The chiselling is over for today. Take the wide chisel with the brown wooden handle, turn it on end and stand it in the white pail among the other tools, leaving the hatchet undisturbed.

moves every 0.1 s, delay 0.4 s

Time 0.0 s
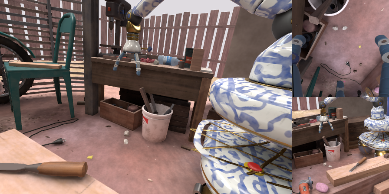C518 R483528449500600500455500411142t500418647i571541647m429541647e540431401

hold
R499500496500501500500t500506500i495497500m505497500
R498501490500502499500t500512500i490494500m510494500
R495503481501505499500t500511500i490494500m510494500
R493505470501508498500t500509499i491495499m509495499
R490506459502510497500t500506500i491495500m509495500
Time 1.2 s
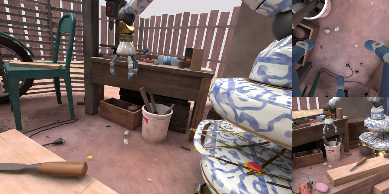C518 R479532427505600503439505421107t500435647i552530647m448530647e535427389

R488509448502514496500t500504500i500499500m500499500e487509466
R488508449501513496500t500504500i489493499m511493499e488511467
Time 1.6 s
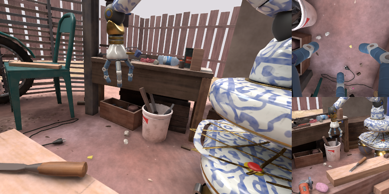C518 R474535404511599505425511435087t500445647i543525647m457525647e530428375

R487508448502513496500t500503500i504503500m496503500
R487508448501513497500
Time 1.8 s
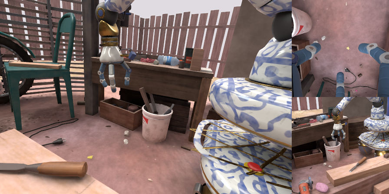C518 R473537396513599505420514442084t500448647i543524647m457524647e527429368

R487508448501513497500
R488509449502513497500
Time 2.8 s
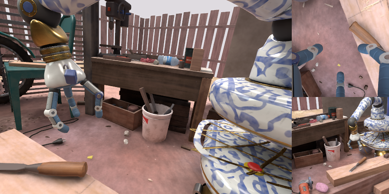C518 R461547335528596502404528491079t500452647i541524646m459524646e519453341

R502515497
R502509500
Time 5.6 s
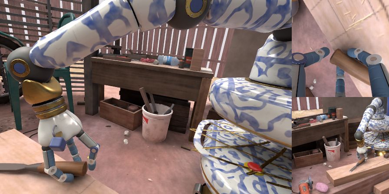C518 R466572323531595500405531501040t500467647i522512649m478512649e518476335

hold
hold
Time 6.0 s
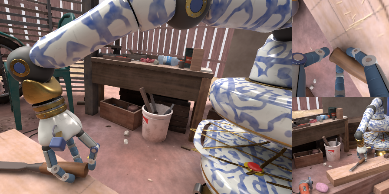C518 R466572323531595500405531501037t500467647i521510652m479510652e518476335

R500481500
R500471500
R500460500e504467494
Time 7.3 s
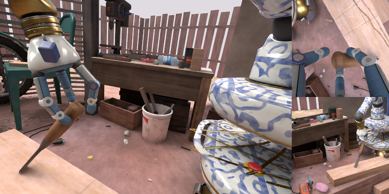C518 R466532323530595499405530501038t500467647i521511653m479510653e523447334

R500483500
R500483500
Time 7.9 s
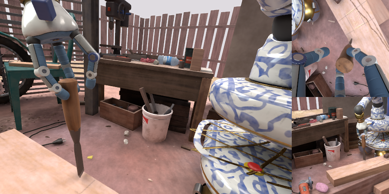C518 R466519323531595500405531501038t500467647i521511653m479510653e525441335

hold
hold
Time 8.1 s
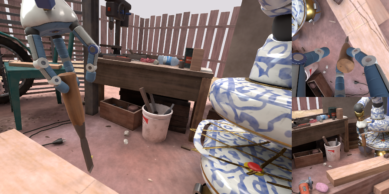C518 R466517323531595500405531501038t500467647i521511653m479510653e525439335

R502499504
R504498508500498500500
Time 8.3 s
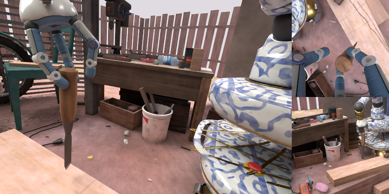C518 R466514323531595500405531501038t500467647i521511653m479511653e525439335

R506497513500496500500
R508497518500495500500
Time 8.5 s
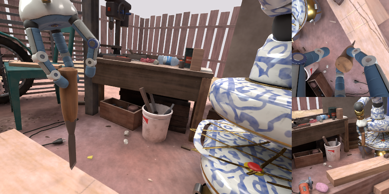C518 R466514323531595500405531501038t500467647i521511653m479510653e525439335

R511496524500494500500
R513496529501492499500e509483504
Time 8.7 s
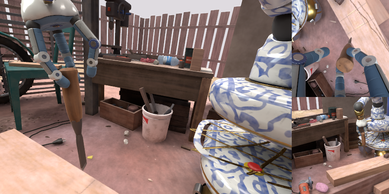C518 R466514324531595500405531501038t500467647i521511653m479511653e526438335

R516496536501490499500e510482506
R519497540500489499500e511479510
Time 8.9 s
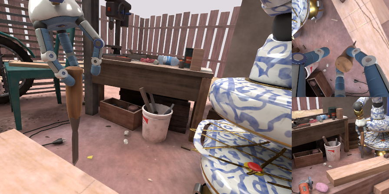C518 R468514327531595501405531498038t500467647i521511653m479511653e527436336

R521497545500488499500
R521498546501487499500
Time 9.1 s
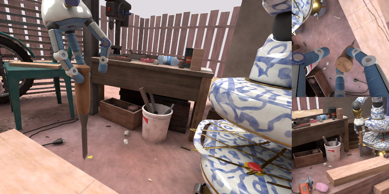C518 R470513333531595502405531493038t500467647i521511653m479511653e528432337

R522499548501487499500
R522499547501487499500
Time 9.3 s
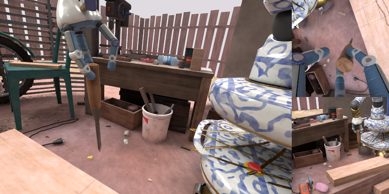C518 R473513341531595505406532485038t500467647i521511653m479511653e530428339

R522500547501487499500
R521501547501487499500
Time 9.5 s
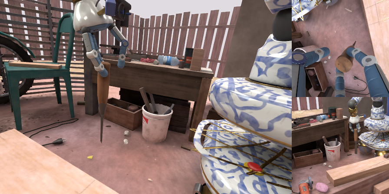C518 R478513351531595508408532477038t500467647i521511653m479511653e533423342

R521502547501487499500
R522502547501487500500
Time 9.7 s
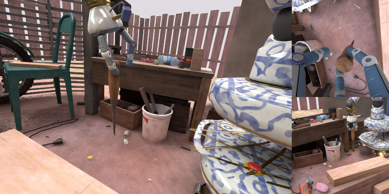C518 R482513362531595512411533468038t500467647i521511653m479511653e535419345

R522502547501487500500e509491513
R522501548501487499500e508493513
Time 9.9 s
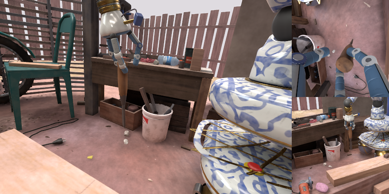C518 R486513373530594515415533459038t500467647i521511653m479511653e537416349

R521501547501487499500
R522502548501487499500
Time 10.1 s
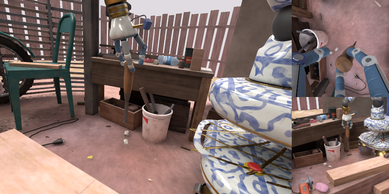C518 R490514383529594518420534451038t500467647i521511653m479511653e539413353

R522502547501487499500
R522501547501487500500
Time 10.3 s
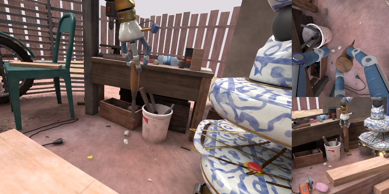C518 R494514392527594521423534445038t500467647i521511653m479511653e541411356

R522501547501487500500
R521502547501487499500
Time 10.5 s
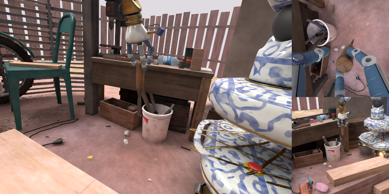C518 R499515405525594524431535436038t500467647i521511653m479511653e543410360

R521502545501488499500
R520502543501488500500
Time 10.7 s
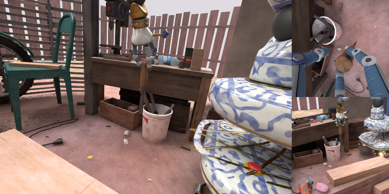C518 R503515416523593527438536430038t500467647i521511653m479511653e545408364

R517501538501489500500
R514501531500491500500
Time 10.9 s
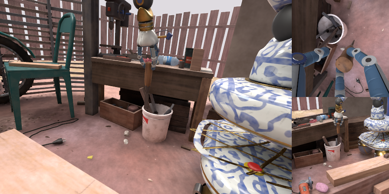C518 R507516424521593529443536426038t500467647i521511653m479511653e547407369

R512500525500493500500
R510500521501495500500
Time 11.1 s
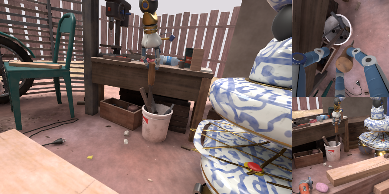C518 R511516434519593531451537421038t500467647i521511653m479511653e548407374

R506500514501496500500e500502504
R504499509
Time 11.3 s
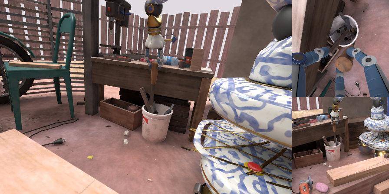C518 R515517445516593533459537416038t500467647i521511653m479511653e549407378

R502499504
hold
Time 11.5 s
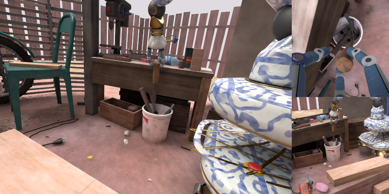C518 R517517449515593534463537415038t500467647i521511653m479511653e551408382

R500499500
hold
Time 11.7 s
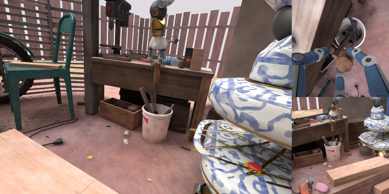C518 R518518453514593535465537414038t500467647i521511653m479511653e551408383

hold
hold
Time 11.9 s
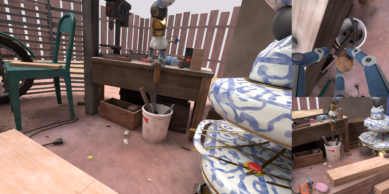C518 R519518454513593535466537414038t500467647i521511653m479511653e551408383

R499503499
R498508498
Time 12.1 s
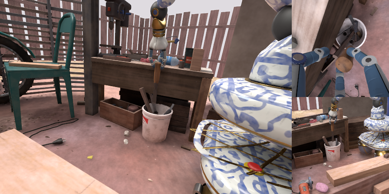C518 R519517454513593535466537414038t500467647i521511653m479511653e551408383

R498516498
R498524498500499500500
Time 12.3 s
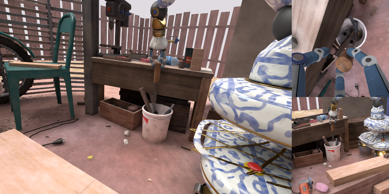C518 R519517454513593535466537414038t500467647i521511653m479511653e551408383

R498532498
R499537498
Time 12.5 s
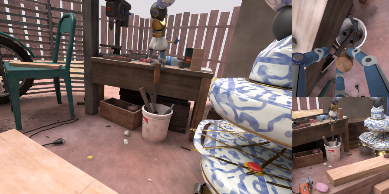C518 R518519454513593535466537414038t500467647i521511653m479511653e551408383

R500541499
R500543500
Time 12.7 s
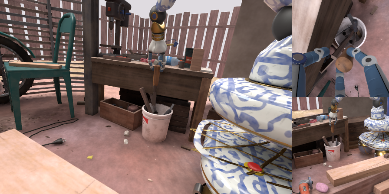C518 R518521453513593535466537414038t500467647i521511653m479511653e549410384

R500544500
R500543499
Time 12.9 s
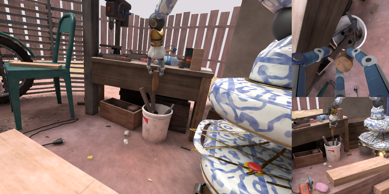C518 R518531453513593535467537413038t500467647i521511653m479511653e546413385

R500543499
R500541500
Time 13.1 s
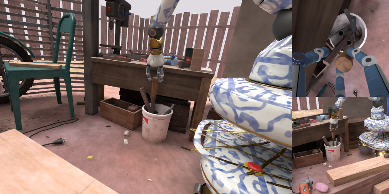C518 R518538453513593535467537413038t500467647i521511653m479511653e541419387

R500536500
R500531500
